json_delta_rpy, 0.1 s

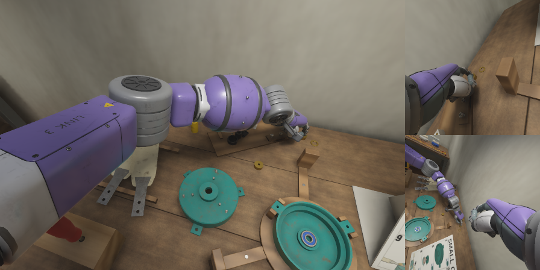R 460 -330 453, 1 1 -100, 61 79 1, 0, tips 33 78 94, 28 106 124, 6 40 64, -10 38 58. L 625 -117 14, 6 -4 -100, -76 64 -7, 0, tips 33 -78 94, 29 -110 121, 6 -40 64, -10 -38 59. Base. Head 17 49. Camera 168 23 488, 63 19 -75, 29 -96 0

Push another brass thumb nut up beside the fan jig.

{"left": {"position": {"x": -6.3, "y": 3.8, "z": -0.3}, "rotation": {"roll": -0.2, "pitch": -0.5, "yaw": -2.7}}}
